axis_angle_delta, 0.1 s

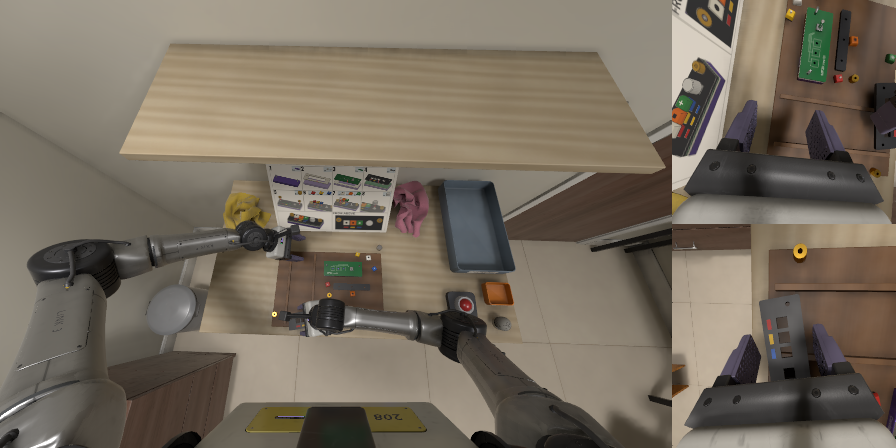R 191 100 42, -9 49 -86, 99 16 -1, 66. L 413 126 99, -3 -67 -74, -100 3 0, 62. Base. Head 0 69. Camera 216 0 832, 36 0 -93, 0 -100 0

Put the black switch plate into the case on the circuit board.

right position: 0.0 0.0 -0.7; rotation: 0.98 0.00 -0.20 0.1; gripper: 6.3
left position: 0.0 0.0 0.0; rotation: -0.13 0.65 0.75 0.2
base: 0.0 0.0 0.0
head: -0.1 0.0
